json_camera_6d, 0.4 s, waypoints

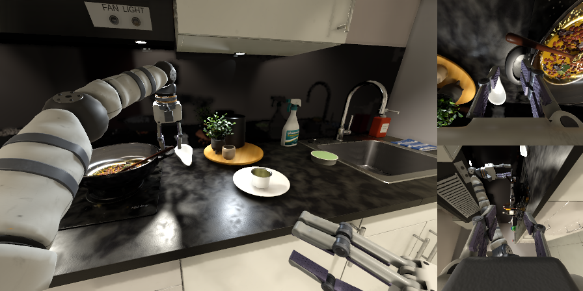R 123 142 241, -76 -22 62, 0 94 34, 54. L -167 -4 606, -4 88 46, -95 11 -29, 42. Camera 344, 0 -94 -34
{"right": {"position": [0.123, 0.142, 0.241], "rotation": [0.654, -0.261, 0.710, 0.005, 0.940, 0.341], "gripper": 0.054}, "left": {"position": [-0.167, -0.004, 0.606], "rotation": [0.308, 0.453, -0.837, -0.951, 0.112, -0.289], "gripper": 0.042}}

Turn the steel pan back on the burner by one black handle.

{"right": {"position": [0.123, 0.142, 0.241], "rotation": [0.654, -0.261, 0.710, 0.005, 0.940, 0.341], "gripper": 0.054}, "left": {"position": [-0.153, -0.037, 0.555], "rotation": [0.308, 0.452, -0.837, -0.951, 0.110, -0.290], "gripper": 0.042}}
